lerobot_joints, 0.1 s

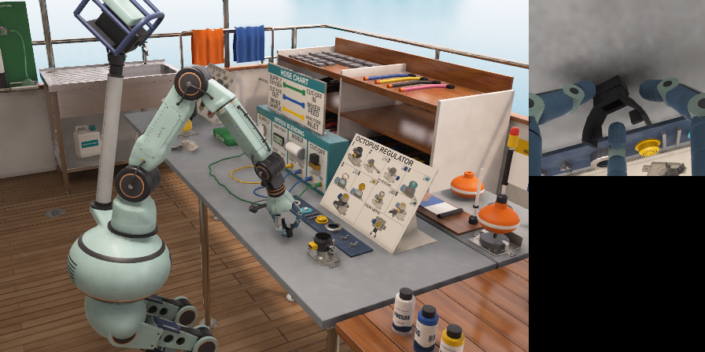R joints 37 16 118 41 32 -114, 387 -233 32, 30 7 -95, 68 68 27, 46, tips 0 -31 147, 27 16 146, -26 16 147. Torso joints 154. Base. Camera -460 -1612 883, 45 81 -38, 88 -48 0
{"j1.pos": 37.3, "j2.pos": 15.6, "j3.pos": 118.2, "j4.pos": 41.4, "j5.pos": 31.6, "j6.pos": -114.3, "grip.pos": 32, "thumb_x.pos": 0.0, "thumb_y.pos": -30.5, "thumb_z.pos": 146.6, "index_x.pos": 27.3, "index_y.pos": 15.9, "index_z.pos": 146.3, "middle_x.pos": -26.5, "middle_y.pos": 15.5, "middle_z.pos": 146.5, "t1.pos": 153.9, "forward.pos": 0.0, "left.pos": 0.0, "turn_left.pos": 0.0}

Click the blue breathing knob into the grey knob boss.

{"j1.pos": 37.1, "j2.pos": 16.5, "j3.pos": 118.4, "j4.pos": 42.6, "j5.pos": 30.6, "j6.pos": -115.4, "grip.pos": 26, "thumb_x.pos": 0.0, "thumb_y.pos": -25.2, "thumb_z.pos": 145.6, "index_x.pos": 20.8, "index_y.pos": 12.4, "index_z.pos": 144.8, "middle_x.pos": -20.3, "middle_y.pos": 11.4, "middle_z.pos": 145.0, "t1.pos": 153.9, "forward.pos": 0.0, "left.pos": 0.0, "turn_left.pos": 0.0}
